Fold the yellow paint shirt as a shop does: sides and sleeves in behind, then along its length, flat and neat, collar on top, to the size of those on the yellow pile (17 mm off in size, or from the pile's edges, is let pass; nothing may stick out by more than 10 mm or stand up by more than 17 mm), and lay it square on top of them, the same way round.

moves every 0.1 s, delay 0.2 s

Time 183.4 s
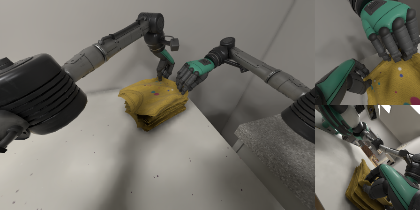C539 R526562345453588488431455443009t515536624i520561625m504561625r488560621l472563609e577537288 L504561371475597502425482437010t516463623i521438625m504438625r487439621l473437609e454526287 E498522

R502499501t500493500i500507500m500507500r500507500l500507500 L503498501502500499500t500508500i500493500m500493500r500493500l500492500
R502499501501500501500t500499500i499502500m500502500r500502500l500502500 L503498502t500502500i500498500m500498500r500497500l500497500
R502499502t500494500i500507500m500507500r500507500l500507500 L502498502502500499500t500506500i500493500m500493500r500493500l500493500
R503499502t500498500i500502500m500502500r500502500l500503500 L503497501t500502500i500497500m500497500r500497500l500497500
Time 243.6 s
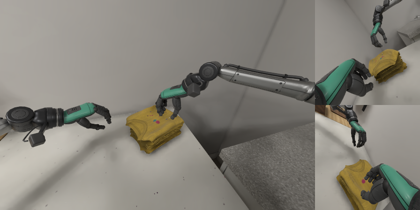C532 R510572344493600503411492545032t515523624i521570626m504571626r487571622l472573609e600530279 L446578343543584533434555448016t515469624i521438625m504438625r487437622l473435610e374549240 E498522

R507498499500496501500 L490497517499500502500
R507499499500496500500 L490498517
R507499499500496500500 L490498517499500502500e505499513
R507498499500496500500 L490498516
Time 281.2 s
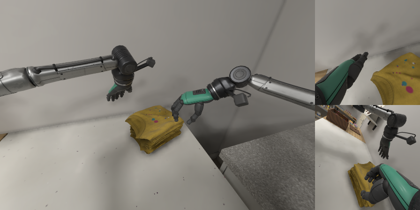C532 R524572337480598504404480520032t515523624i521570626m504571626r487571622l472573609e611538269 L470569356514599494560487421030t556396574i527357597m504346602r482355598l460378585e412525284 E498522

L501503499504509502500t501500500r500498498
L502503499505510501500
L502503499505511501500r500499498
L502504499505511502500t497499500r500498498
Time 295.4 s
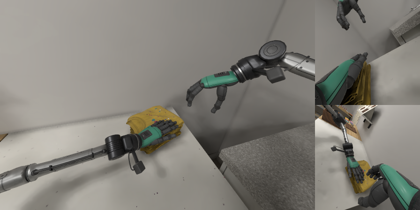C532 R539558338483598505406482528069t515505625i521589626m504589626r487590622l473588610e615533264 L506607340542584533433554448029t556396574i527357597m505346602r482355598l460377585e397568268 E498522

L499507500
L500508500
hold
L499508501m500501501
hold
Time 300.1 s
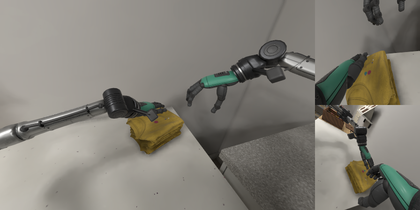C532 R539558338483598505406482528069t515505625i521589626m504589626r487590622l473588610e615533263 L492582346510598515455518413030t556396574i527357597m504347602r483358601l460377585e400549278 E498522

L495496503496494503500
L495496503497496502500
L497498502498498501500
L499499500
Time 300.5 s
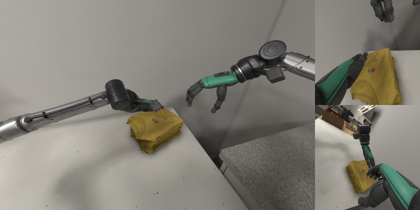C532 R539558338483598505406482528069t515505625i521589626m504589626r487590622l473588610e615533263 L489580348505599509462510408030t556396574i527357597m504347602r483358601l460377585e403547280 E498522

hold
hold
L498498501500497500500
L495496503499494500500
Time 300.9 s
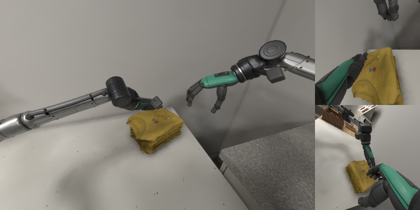C532 R539558338483598505406482528069t515505625i521589626m504589626r487590622l473588610e615533263 L489580348505600508463509407030t556396574i527357597m504347602r483358601l460377585e403547280 E498522

L493494504497492500500
L492494504497491500500
L491493505496490500500
L490492505496489500500
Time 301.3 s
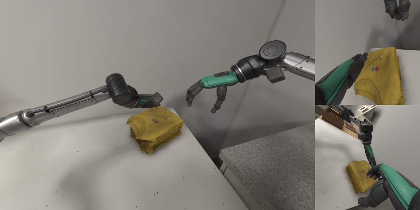C532 R539558338483598505406482528069t515505625i521589626m504589626r487590622l473588610e615533263 L486578349504600505473506404030t556396574i527357597m504347602r483358601l460377585e404546281 E498522

L489492506496487500500
L489492506496487500500
L489491506496487500500
L488490506496486500500
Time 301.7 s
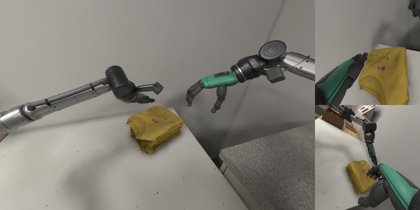C532 R539558338483598505406482528069t515505625i521589626m504589626r487590622l473588610e615533263 L482575351504600500490501401030t556396574i527357597m504347602r483358601l460377585e405544282 E498522

L488491506495486500500e506490504
L489491506495487500500
L489492506496488500500
L489492505496488500500
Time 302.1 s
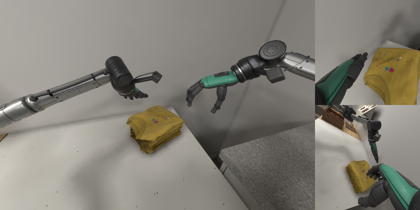C532 R539558338483598505406482528069t515505625i521589626m504589626r487590622l473588610e615533263 L477572354505600494509494401030t556396574i527357597m504347602r483358601l460377585e408541284 E498522

L490493505497489500500
L491493504497490500500
L492494504497491500500
L494495503498493500500r500501500
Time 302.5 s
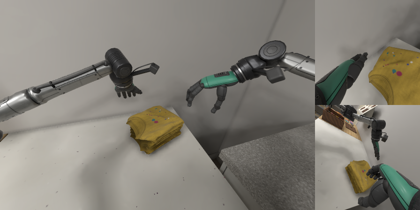C532 R539558338483598505406482528069t515505625i521589626m504589626r487590622l473588610e615533263 L473569355507599490525489404030t556396574i527357597m504347602r483358601l460377585e410539285 E498522

L497497501499496501500r500497496
hold
hold
L500500500
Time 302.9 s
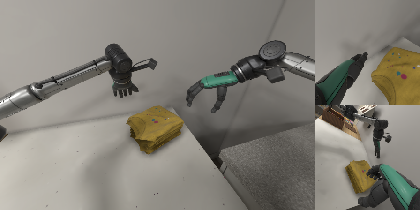C532 R539558338483598505406482528069t515505625i521589626m504589626r487590622l473588610e615533263 L472567356507599489531487406030t556396574i527357597m504347602r483359602l460377585e411538285 E498522

hold
Lt510507504i499504505m500502502
Lt522531519i497513513m500510509r500501501l501502502
Lt514560537i495527522m500522516r502515512l503504505
Lt481583544i496527519m500534518r503523516l507509510
Lt442584530m500528512r504525514l510517515
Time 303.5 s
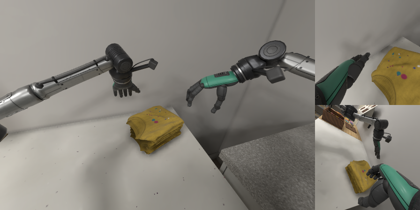C532 R539558338483598505406482528069t515505625i521589626m504589626r487590622l473588610e615533263 L472568356507599489531487406040t572415587i525366607m504354608r483360604l460378586e411538286 E498522

Lt445557512i499510505m500518506r502517506l508512510
Lt471525500i499507503m500512503l504506504
Lt489510497r500505501l502503502
R499500499500501500500t500501500i500499500m500498500r500498500l499502499 Lt495502499i500505502m500508500r500506501l501504503
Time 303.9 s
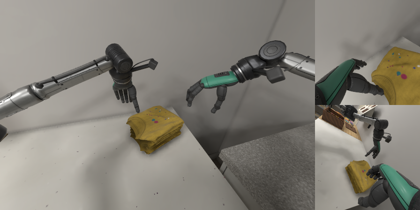C532 R539558338483598505406482528069t515505625i521589626m504589626r487590622l473588610e615533263 L472568356507599489531487406096t522506625i522390623m504387624r487389621l471393600e411538286 E498522

R496500498499502501500t500503500i501500500m500499499 L500500501500499499500i500504501
R494501495499503501500t501507500i500498500m500498499r500497500l499501500 L500500503499498499500t498498501i500502501
R492502494500503501500t500502500i500497500m500498500 L500500504499497498500i500502501m500502501r500503500l501502501
R490503493500504501500t500502500i500499500r500497500l500500499 L500500504499497498500t500496500i500503500m500504500
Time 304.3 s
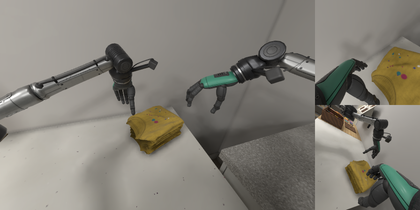C532 R538558337482598504406482529067t515507625i521589626m504588625r487588622l473586610e615533263 L472568357508599489532487406096t515510624i521397625m504397625r487395622l472397603e411538286 E498522

R489504492499505501500m500498500r500498500l500501499 L501501503499497498500t500495501i500504501m500502500r500503500l500502501
R488505492499505501500t500502500i500496500m500496500r500497500l500498499 L501502504499496498500t500499500i500499500m500501500l500499500
R488506492499506501500i500497500 L501502505499495498500t500499500i500498499m500502500r500503500l500501501
R487507491499506501500t500503500i500496500m500496500r500497500l500497500 L500502505499495498500t500497500m500504500r500504500l500502501
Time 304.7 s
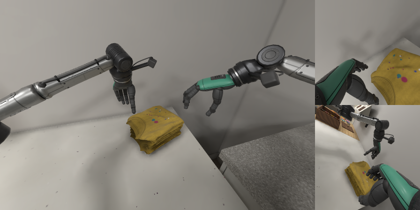C532 R534560334482598505408481535062t515510625i521587626m504586625r487585622l473587609e616534261 L472568358511599487536484408089t515505625i521403627m504400625r487399622l472399604e413539286 E498522

R487507491500506501500t500501500i500500499m500499500 L500503505499495498500i500499499l500504502
R486508491500506501500t500505500i500498500m500499500r500497500l500497500 L501504504499495498500t500497500i500500498m499504500r500504500l500502501
R486510491499507502500t500502500i500496500m500498500 L501504504499495497500t500499500i500495498m499501500l500503501
R486511491499507502500t500502500i500497500 L501504504499495497500t500494501i500497499m500502500l500502501
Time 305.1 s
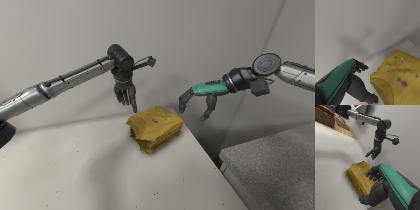C532 R529563331481598506412480543055t515512625i521583625m504582625r487582622l473584609e617534260 L472569360515598486542481411083t515502625i521405627m504403625r487403622l472402605e415539287 E498522

R486512491499507502500t500506499i500496499m500497499 L500505504499495497500t500499499i500500499
R486513491499508501500t500501500i500499500m500499500 L500506504499495497500t500501500i500501500m500501500
R486513492499508501500t500499500 L500507503498494497500t500497500i500503500m500502500
R487513492499508502500 L500507503498494497500t500501500i500503500m500501500
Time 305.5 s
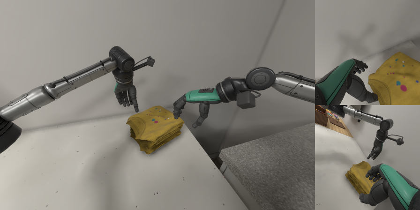C532 R523567328479598506417479552047t515517624i521579625m504579625r487580622l473582609e617535260 L473571362520597486547478414080t515499625i521403626m504405625r487405622l472404606e416540288 E498522

R487515493499507502500t500498500 L500507502499494497500t500497500i500501500
R488515493499507502500e499499502 L500507501499494497500t500503499i500501499m500499500
R488515493499507501500 L499507500499495498500i500501500e499501500
R489515493499507501500 L499507500499496498500i500501500
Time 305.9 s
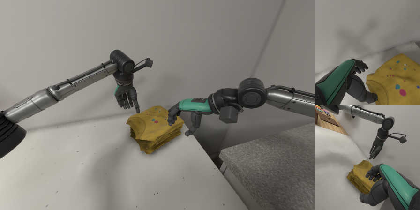C532 R517573325478597507424478561049t515515624i521579625m504579625r487580622l473582609e617535260 L473574363525596486553474419078t515498625i521405626m504406625r487405622l472404607e417542288 E498522

R490515494499507501500 L499507500t500501500
R491515495499507502500 L500509499500498498500
R491515496500506502500 L500510499500498498500
R492516496500504501500 L500510500
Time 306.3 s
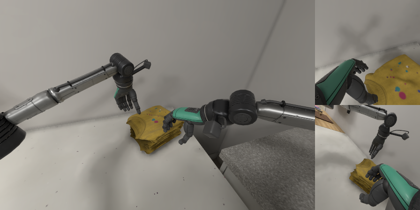C532 R513579322477597508431478569050t515514624i521579625m504579625r487580622l473582609e616536262 L473577363528595486556472422080t515501624i521406625m504406625r487405622l472404607e416543288 E498522

R493515497500504501500 L500509500499498499500
R494515498499504501500 L500509500
R494515499500503501500 L500509500500498499500
R495515499500503501500 L500508500
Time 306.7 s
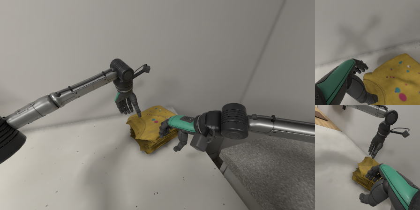C532 R510586321476597509436477574050t515514624i521579625m504579625r487580622l473582609e615539264 L473581363531594486558470424080t515501624i521406625m504406625r487405622l472404607e416545287 E498522

R495513498500503501500 L499507499500499499500
R496510498500502501500 L499506499500499499500
R498506499500501501500 L500504499
hold
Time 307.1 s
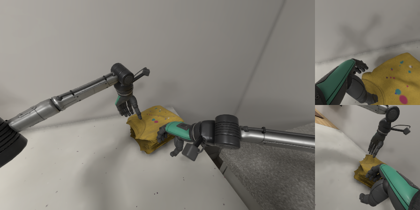C532 R507591320475596510440476576050t515514624i521579625m504579625r487580622l473582609e613542266 L473585363532594487559469425080t515501624i521406625m504406625r487405622l472404607e415547287 E498522

R500500500
hold
hold
R500500500
R499500501 L501500499
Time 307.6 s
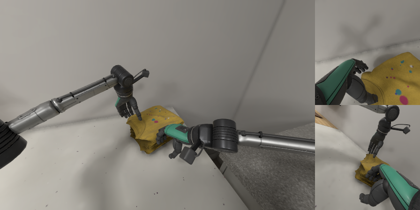C532 R507592320474596510440476577050t515514624i521579625m504579625r487580622l473582609e613542266 L473585363533594487559469425080t515501624i521406625m504406625r487405622l472404607e415547287 E498522

R499500502500499499500 L502500498
R498500502 L502501497
R497500503 L502501496
R497500503 L502501496
R497499504 L503500496
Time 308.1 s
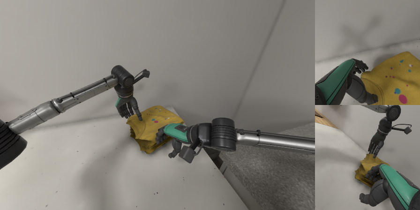C532 R506593321475596510440476576050t515514624i521579625m504579625r487580622l473582609e612542267 L474586362533594487559469425080t515501624i521406625m504406625r487405622l472404607e415547287 E498522

R497499504 L504500496
R497499503 L504500496
R498499503 L503500496
R498500502
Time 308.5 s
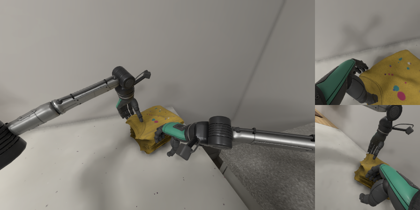C532 R505593323475596510440476576050t515514624i521579625m504579625r487580622l473582609e611542269 L475586360533594487559469425080t515501624i521406625m504406625r487405622l472404607e415548287 E498522

L501499498
hold
R500499500
L500500500
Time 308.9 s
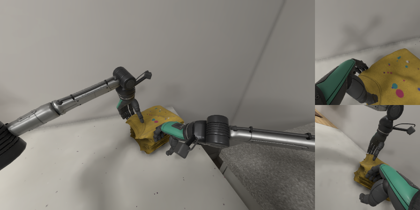C532 R505593324475596510440476576050t515514624i521579625m504579625r487580622l473582609e611542269 L476586360533594487559469425081t515501624i521406625m504405625r487405622l472404607e415548287 E498522

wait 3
R501500499
R501500498501501501500 L499499501
R502500497 L498499502
R503500496 L497499504
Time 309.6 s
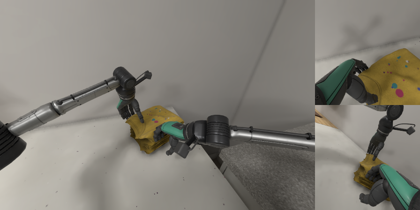C532 R505593323474596510440476576050t515514624i521579625m504579625r487580622l473582609e611542269 L476586360533594487559469425081t515501624i521406625m504405625r487405622l472404607e415548287 E498522

R504499496 L496500504
R504499495 L496500505
R504500495 L496500504
R503500495e504495496 L497499504
